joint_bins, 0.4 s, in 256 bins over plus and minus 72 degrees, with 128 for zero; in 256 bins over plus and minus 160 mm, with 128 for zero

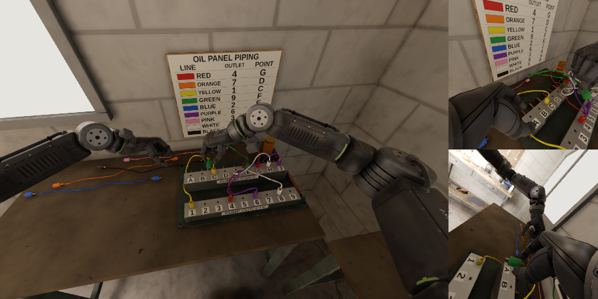R joints 79 30 -75 97 103 -54 -23, 488 46 210, -5 24 -97, 11 97 23, 5, tips 13 27 104, 14 51 105, 6 38 53, -9 36 47, -18 35 43. L joints 72 67 -72 107 101 -48 36, 512 185 189, -23 -61 -76, -97 21 12, 17, tips 12 -19 105, 12 -60 105, 5 -37 62, -8 -34 55, -18 -32 50. Torso joints 743. Base. Head 0 42. Camera 138 1 570, 74 0 -67, 0 -100 0

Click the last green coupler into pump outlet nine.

123 151 135 135 134 123 92 0 128 128 128 128 128 128 128 128 128 128 128 128 128 128 128 128 128 128 128 127 128 129 52 128 128 128 128 128 128 128 128 128 128 128 128 128 128 128 128 128 128 128 128 128
